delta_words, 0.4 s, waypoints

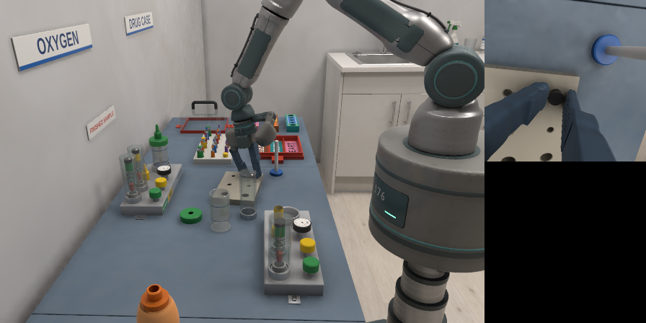R 32 517 1104, 21 97 -7, 92 -22 -31, 24. Base. Camera 549, -1 40 92, 100 2 0

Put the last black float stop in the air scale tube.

R left 2 down 3 away 1 tipaway 0 close 3 B500500500
